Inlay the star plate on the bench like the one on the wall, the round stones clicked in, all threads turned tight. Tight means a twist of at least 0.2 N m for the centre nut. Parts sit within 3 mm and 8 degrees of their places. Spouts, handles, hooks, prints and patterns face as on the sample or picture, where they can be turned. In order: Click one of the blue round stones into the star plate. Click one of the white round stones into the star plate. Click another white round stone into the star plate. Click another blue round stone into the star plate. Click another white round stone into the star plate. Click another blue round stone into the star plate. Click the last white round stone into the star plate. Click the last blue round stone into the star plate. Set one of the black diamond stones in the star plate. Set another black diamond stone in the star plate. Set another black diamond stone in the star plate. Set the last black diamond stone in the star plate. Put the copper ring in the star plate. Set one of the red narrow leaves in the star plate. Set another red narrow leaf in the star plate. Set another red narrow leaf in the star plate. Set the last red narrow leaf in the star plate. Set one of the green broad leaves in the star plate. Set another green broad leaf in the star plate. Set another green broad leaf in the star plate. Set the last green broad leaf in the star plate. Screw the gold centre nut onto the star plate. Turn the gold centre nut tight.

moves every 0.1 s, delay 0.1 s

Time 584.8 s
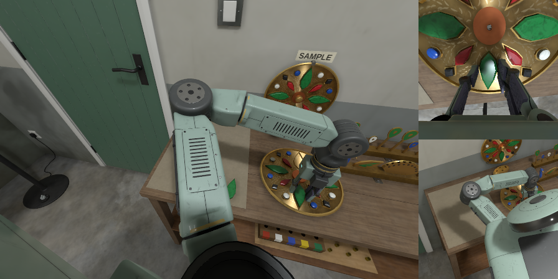C544 R575625316500600500593500464039e486551330

R500495500
R500492500
R497491501
R491491501
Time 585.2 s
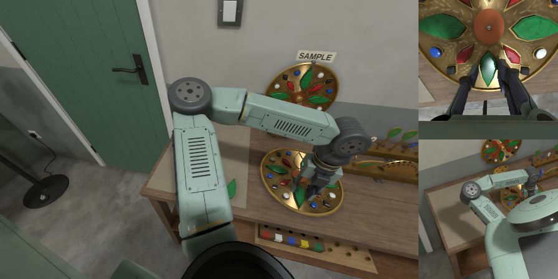C544 R575622316500600500593499463039e486550330

R481492501500500500508
R471493501
R461496501
R454498501
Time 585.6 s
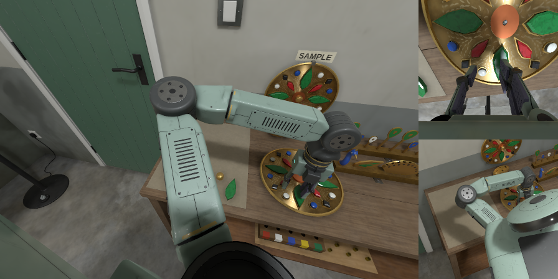C544 R566619317501600500593499463048e478548327

R449499502
R448500502
R448500502e449509469
R449501501e452511466
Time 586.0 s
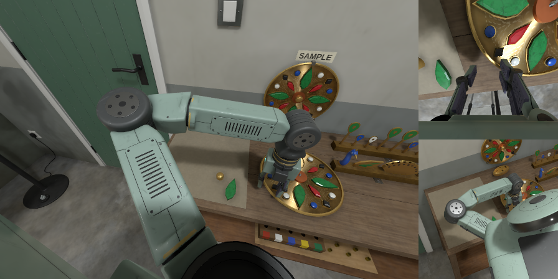C544 R542619317501600500593499463047e451550314

R450501501e455512463
R454501501
R462502502
R470502502500499501500
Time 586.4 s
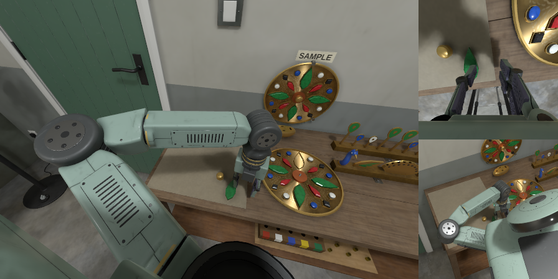C544 R523619318501600500593499464047e434555298

R479502501
R486501500
R492501500
R496501501
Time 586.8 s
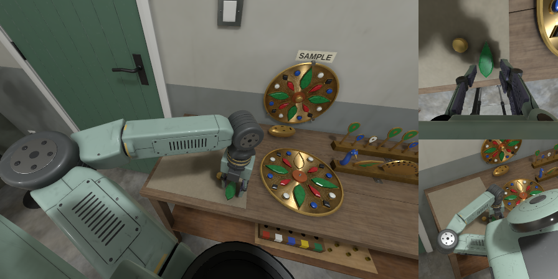C544 R516620318501600500593500464047e429557292

R498500501
hold
R500500500
hold
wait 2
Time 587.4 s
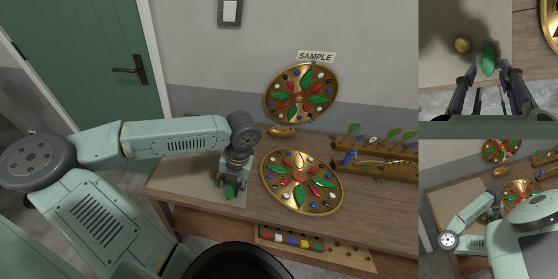C544 R516620318500600500593500464047e429557291

R500503500500501500500
R500506500
R501508500
R501509500
R500509500
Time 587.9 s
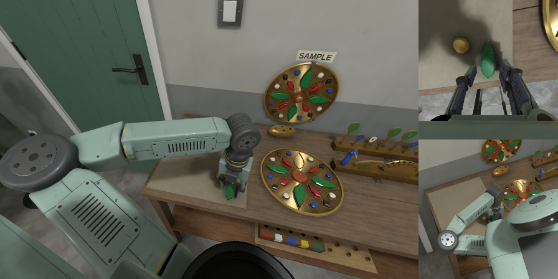C544 R516622318500600500593500463047e429558292

R500508500
R500505500
hold
R500501500
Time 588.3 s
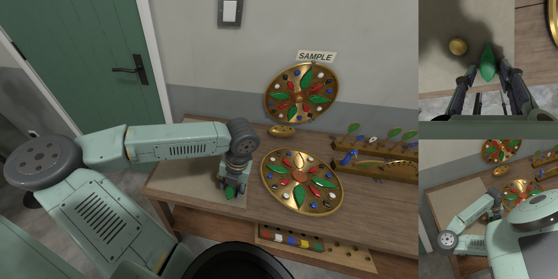C544 R516625318500600500593500463047e429559292

R500501500500501500481
hold
hold
hold
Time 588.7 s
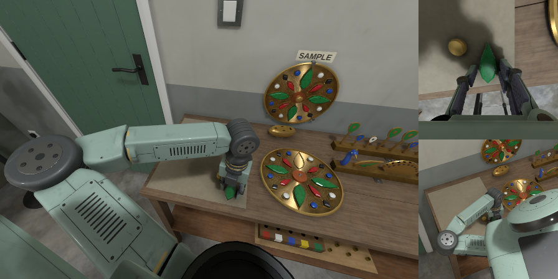C544 R516625318500600500593500463039e429559292

hold
hold
R500499500500500500492
hold
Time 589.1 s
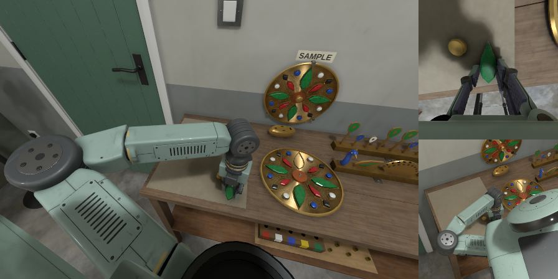C544 R516625318500600500593500463034e429559292

hold
hold
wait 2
R500498500
R500495500
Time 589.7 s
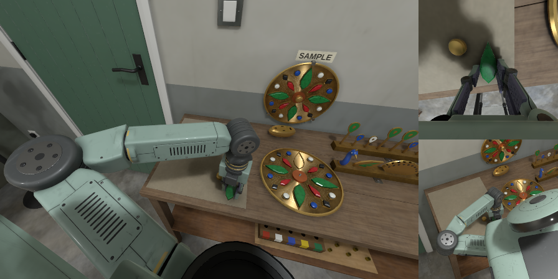C544 R516625318500600500593500463034e429559292

R500491500
R501489501
R506488503
R513489506
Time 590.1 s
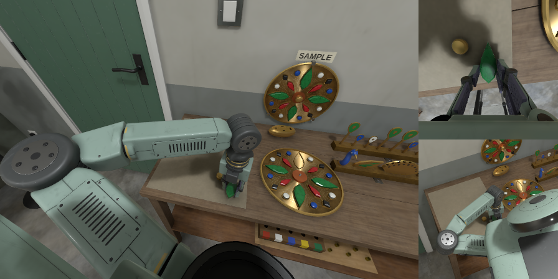C544 R516622318500600500593500463034e429557292

R523491510
R533493514
R541496518
R548498521
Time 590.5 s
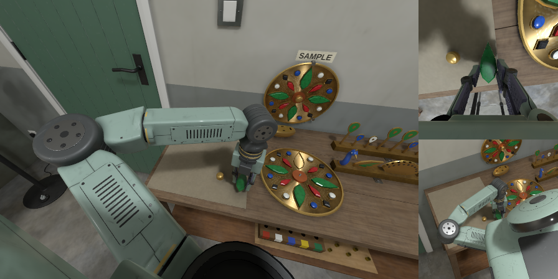C544 R529618324500600500593500463034e441553306

R549500522
R550500522
R550499522
R550500522
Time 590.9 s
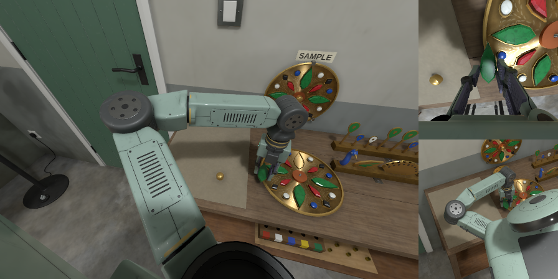C544 R550618333500600499593500463034e461551321

R550500522e548505524
R550500522
R547500521
R543500519
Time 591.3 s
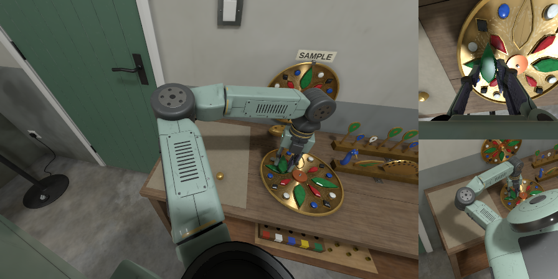C544 R571618342500600499593500463034e481553330

R539502517
R532503515
R524504511
R517504508
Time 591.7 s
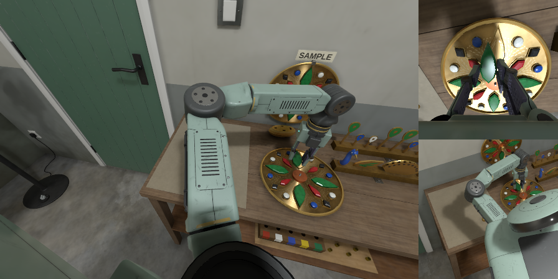C544 R583618348500600499593500463034e494554332

R512504506
R508503504
R504502502
R502501501
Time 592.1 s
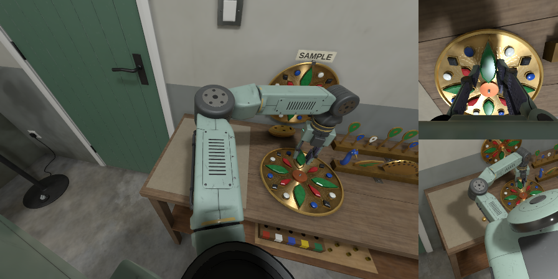C544 R588620350500600500593500463034e499556333

R501500501
hold
hold
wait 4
R500502500500501500500
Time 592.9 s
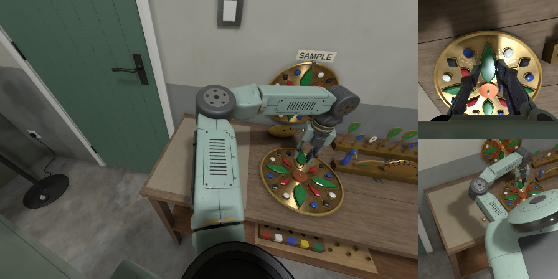C544 R589620351500600500593500463034e500556333

R500505500
R500506500500501500500
R500505500
R500504500
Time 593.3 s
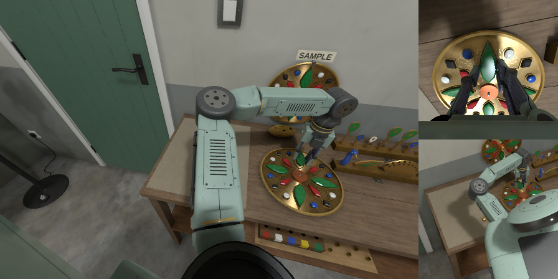C544 R589622351500600500592500461034e500557334

R500504500
R500504500
R500503499
R500503499
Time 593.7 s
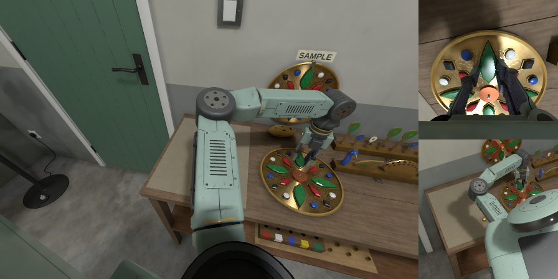C544 R589624351500600500592500461034e500558334

R500502500
hold
hold
R500501500500500500510
R500501500500500500505
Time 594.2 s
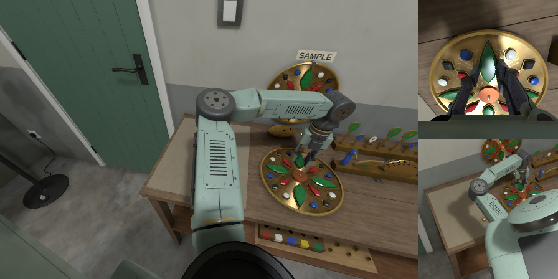C544 R589624351500600500592500461034e500558334

hold
hold
R500499500
R500497500
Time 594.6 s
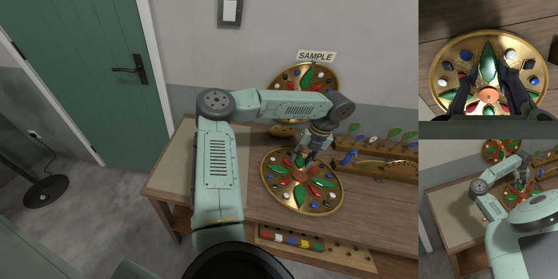C544 R589625350500600500592500461039e500558334

R500494500
R500492500
R496490500500499500500
R490490498500498500500
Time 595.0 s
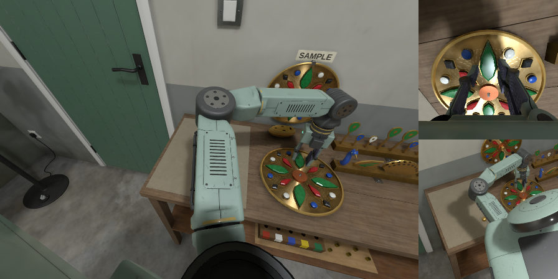C544 R588622350500600500592500462039e499556334

R481491496500495500500
R471494494500492500500
R461496492500490500500
R454498490499488500500
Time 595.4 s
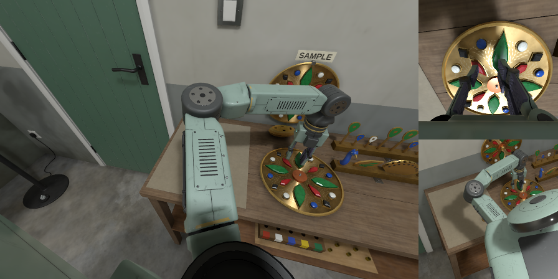C544 R579619349500600500595500470039e492554332

R449499490499486501500
R448500490499486501500
R447500489500486501500
R447500489500486500500e452498476
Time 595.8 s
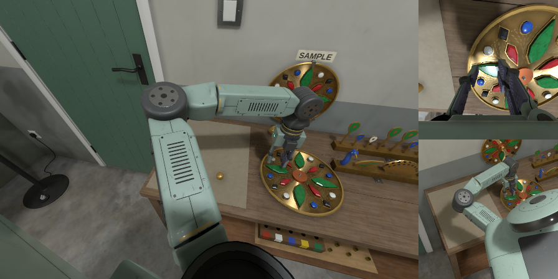C544 R558618344500600500599500488039e472551326

R447500489499486500500
R448500489499486500500
R448501489499486501500
R449500489499486501500
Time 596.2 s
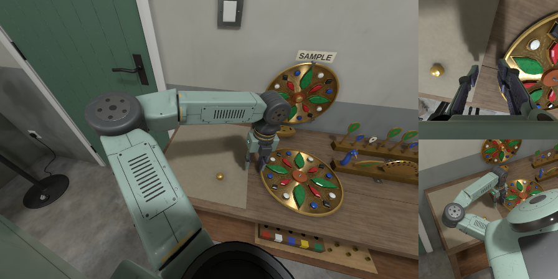C544 R536619339501600500600499509039e452550314

R449501490499487501500
R453502491500488501500
R461503492500489500500
R469502494500491500500
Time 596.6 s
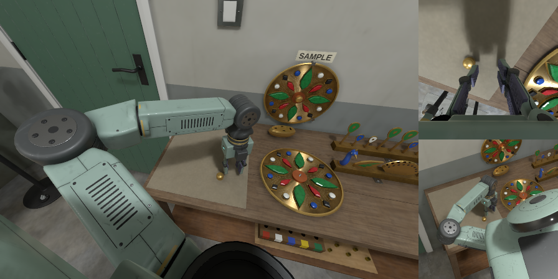C544 R514620335501600500596499529039e434549294

R478502496499494501500
R485502497499496501500
R492502498
R496501499
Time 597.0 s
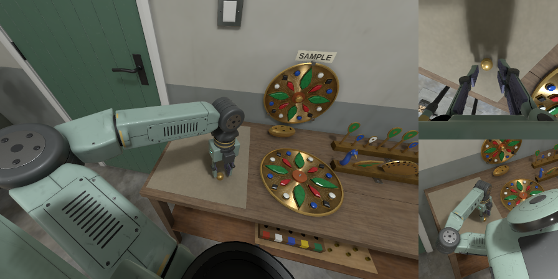C544 R508620333500600500594500535039e430550289

hold
R499500500
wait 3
R501503500500499500500
R501506501
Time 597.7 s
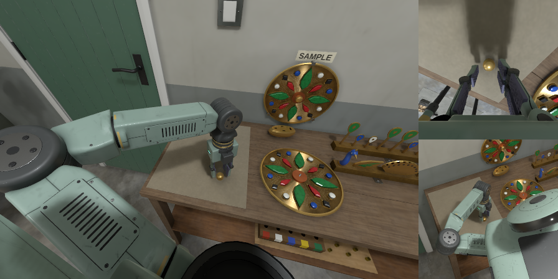C544 R507620333500600499594500535039e429550288

R501508501
R500509501501500500500
R500509500
R500508500
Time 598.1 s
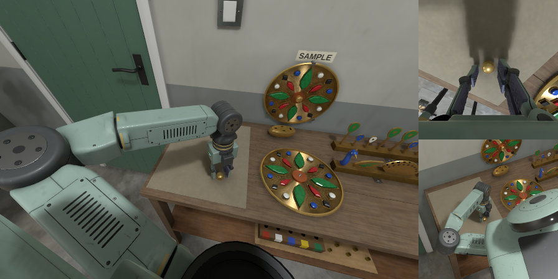C544 R507624333500600500593500536039e429551289

R500505500
hold
hold
R500500500500500500476
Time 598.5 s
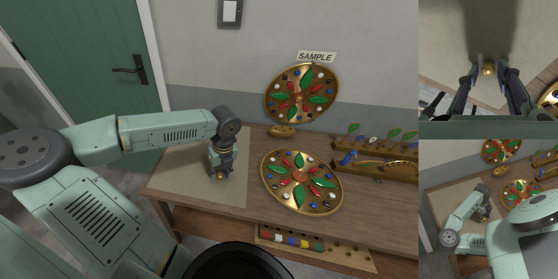C544 R507626333500600500593500536039e429552289

hold
hold
hold
hold
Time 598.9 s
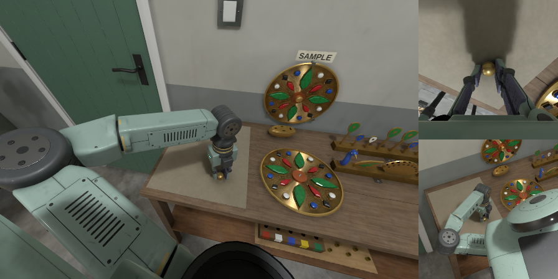C544 R507626333500600500593500536028e429552289

hold
hold
hold
hold
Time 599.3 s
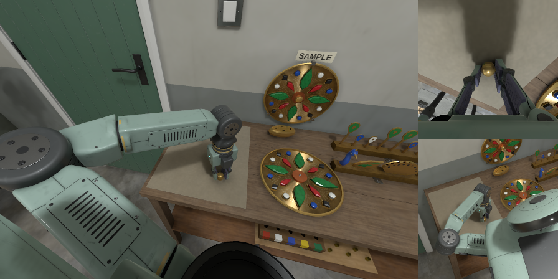C544 R507626333500600500593500536027e429552289

hold
R500498500
R500495500
R500491500
R501489500
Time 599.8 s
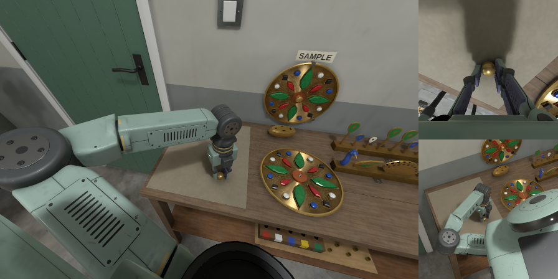C544 R507625333500600500593500536027e429551289

R506488500500498500500
R513489500500495500500
R524490500500492500500e513500520
R534493500500490500500e517510531
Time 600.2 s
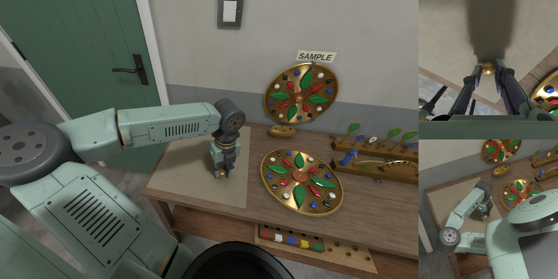C544 R511620333500600500591500540027e433549292

R542497500500487500500e525506537
R549498500500485500500
R551499500500484499500
R551500499500484499500e538506537
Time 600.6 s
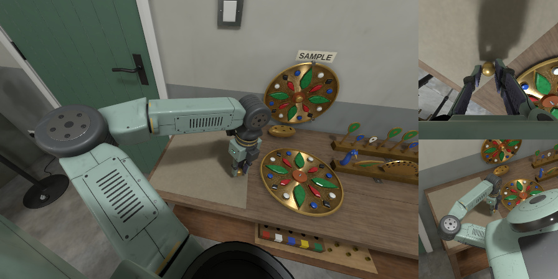C544 R529618333499600500582501557027e446548308

R550500499500484499500e538510535
R551500500500484499500e545502531
R552499500500484500500e548493526
R551499499501484500500e548493522
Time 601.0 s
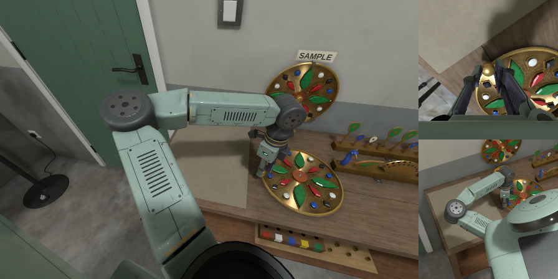C544 R548618333500600500568500573027e459550319

R548499499501484499500e545494517
R545500500500486499500
R539500500500488499500
R532500500500490500500
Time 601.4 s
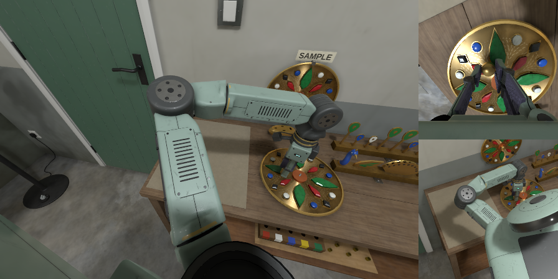C544 R570618333500600500549501587027e483547328

R525499500501492499500
R519499500501493499500
R512500500
R508500500500498500500
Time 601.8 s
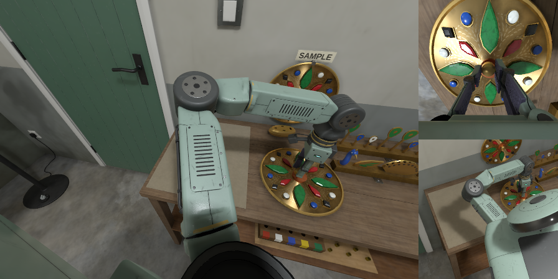C544 R580618333500600500538500592027e491546329

R505500500
R503499500500499500500
hold
hold
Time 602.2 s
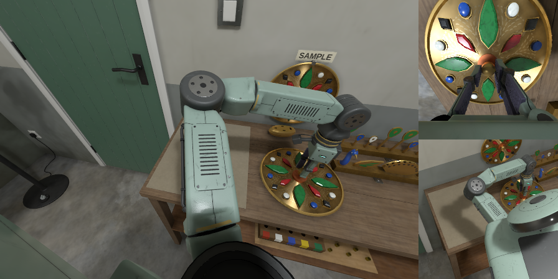C544 R582618333500600500537500593027e493546330

hold
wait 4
R499502500
R499504500
R499505500
